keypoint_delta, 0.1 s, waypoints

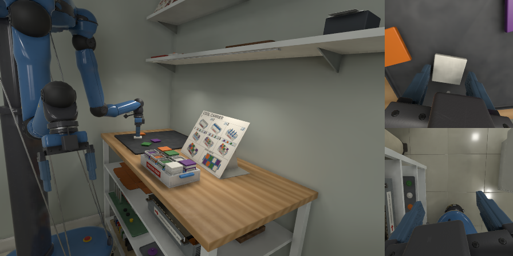R -296 266 516, 22 95 -22, -71 0 -70, 94. L -376 391 1535, 0 100 -1, 25 -1 -97, 64. Base. Camera 1232, 1 20 98, 100 -6 0

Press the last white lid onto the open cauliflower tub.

R500501500 L499521500505500489497499512 B500500500
